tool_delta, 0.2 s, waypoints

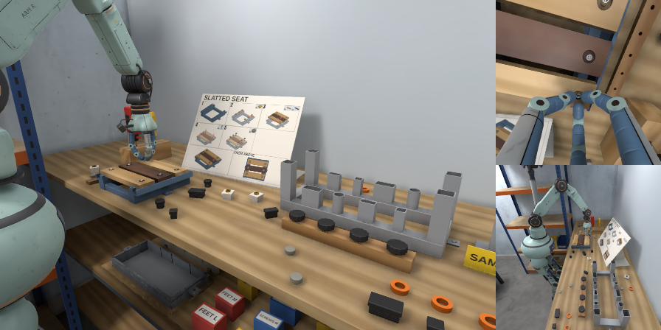R -360 284 1010, 0 100 0, -57 0 82, 10, tips 0 -13 147, 12 7 147, -11 7 147. Base. Camera 354, 0 30 95, 100 2 0

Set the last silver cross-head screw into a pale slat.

R503497500500500500505t500496500i503501500m497502500 B500500500
